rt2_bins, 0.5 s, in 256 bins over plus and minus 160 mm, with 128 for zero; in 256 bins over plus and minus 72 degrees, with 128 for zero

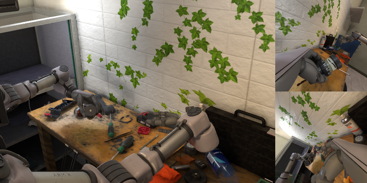R 589 111 924, -63 77 -8, 75 59 -28, 72, tips 15 4 124, 24 90 126, 5 90 125, -15 90 122, -37 90 108. L 474 466 815, -21 -80 -56, -95 31 -9, 37, tips 13 -27 126, 24 -82 127, 5 -75 123, -16 -107 122, -40 -102 103. Base. Camera 98 -654 1462, 44 79 -43, 86 -50 -3

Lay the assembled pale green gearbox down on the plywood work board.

0 128 128 128 128 128 128 64 128 128 128 128 128 128 128 128 128 128 128 128 128 128 128 129 129 101 161 119 127 197 128 128 128 128 128 128 128 128 128 128 128 128 128 128 128 128 128 128
